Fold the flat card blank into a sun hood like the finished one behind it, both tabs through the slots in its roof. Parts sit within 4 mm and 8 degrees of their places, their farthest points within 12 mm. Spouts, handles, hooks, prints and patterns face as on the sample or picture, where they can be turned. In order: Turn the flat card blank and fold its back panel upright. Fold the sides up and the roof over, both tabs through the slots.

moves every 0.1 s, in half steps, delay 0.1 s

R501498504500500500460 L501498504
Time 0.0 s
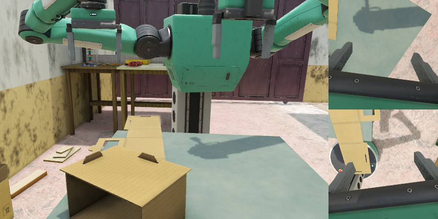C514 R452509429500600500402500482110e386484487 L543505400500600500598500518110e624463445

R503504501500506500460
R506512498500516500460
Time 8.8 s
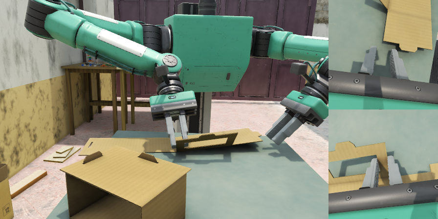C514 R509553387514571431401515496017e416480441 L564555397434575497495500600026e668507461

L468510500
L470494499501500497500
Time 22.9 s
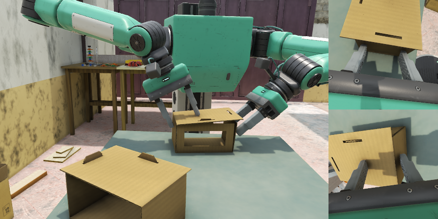C514 R513543405543590502410543496061e410472449 L543550408426567496495500600061e664507458

L492498501
L492498501
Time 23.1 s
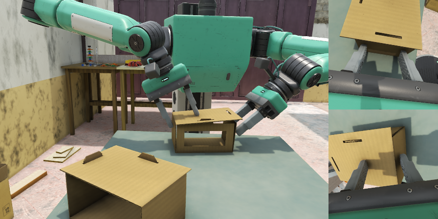C514 R513543405543590502410543496060e410472449 L542550408426567496495500600061e663507457

L492500501
R501504502 L494500502
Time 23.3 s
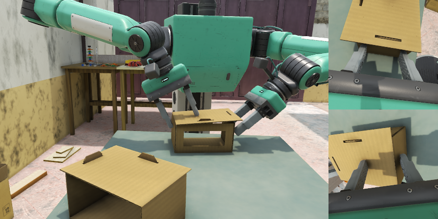C514 R512544405543590502410543496060e410472449 L541550407426567496495500600061e663507457

hold
R501506504 L499498503
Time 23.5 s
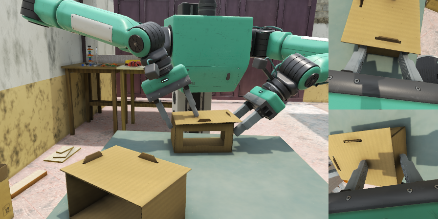C514 R512544405543590502410543496060e410472449 L541550407426567496495500600061e662507457

R501508504 L501498504
R501510502 L503498503
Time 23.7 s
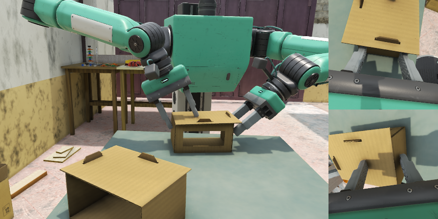C514 R512544405543590502410543496061e410472449 L541550408426567496495500600061e662507457

L505498503
R501508502
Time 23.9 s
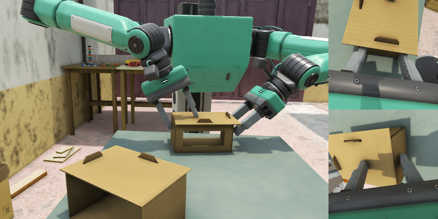C514 R512544405543590502410543495061e410472449 L541550408426567496495500600061e663507457

hold
hold
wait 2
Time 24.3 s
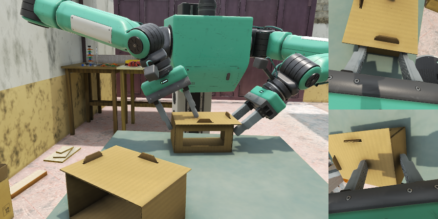C514 R512544405544590502410544495061e410472449 L542550408426567496495500600061e663507457

L503500501
hold
L503498501
hold
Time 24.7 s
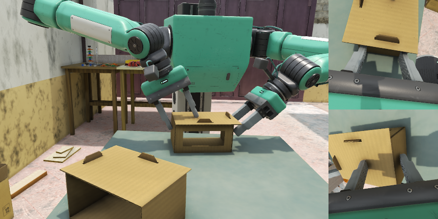C514 R512544405544590502410544495061e410473449 L542550408426567496495500600061e663507457

hold
R496498501 L513496502
R492488503 L524492502500500500540
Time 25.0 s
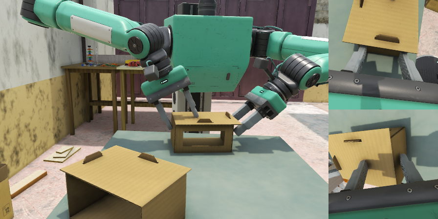C514 R512544405544590502410544495061e410473449 L542550408426567496495500600061e664507458

R486472503 L533486504500500500540
R480456503501500502540 L536478507500500500540
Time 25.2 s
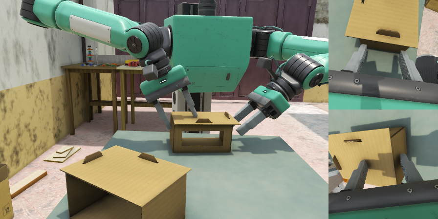C514 R511544405543590502410543496060e409472450 L544550407426567496495500600063e665507459

R470444506500500500540 L540458512500500500525
R461436509500500500539e475492534 L539438516
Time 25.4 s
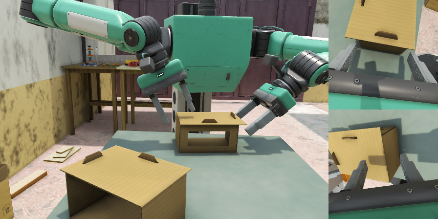C514 R508538405543590502410543496082e406472454 L549546408426567496495500600110e670505462

R455426515e470492542 L537422521
R451424519e469498544 L536416524
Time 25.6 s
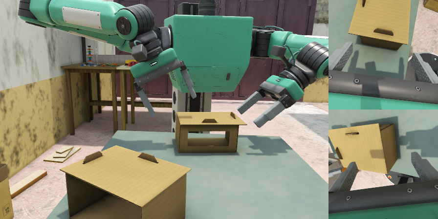C514 R503530407543590502410543496110e402471459 L554538410426567496495500600110e673501465

R458438518 L528432520
R471456514 L519452513
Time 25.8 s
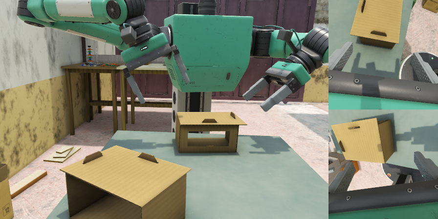C514 R499524408543590502410543496110e400471462 L557531412426567496495500600110e675499467

R485478507 L511474507
L503492503
